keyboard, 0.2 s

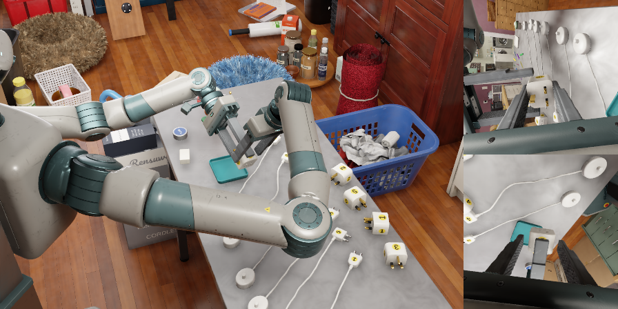R 18 994 1163, -41 88 25, -79 -20 -58, 68. L 10 1011 1166, 46 44 -77, -41 88 25, 44. Camera 1151, -2 65 76, 100 2 0

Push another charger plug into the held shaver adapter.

R> d30 r20 s6 k2 e8 l2 L> x12
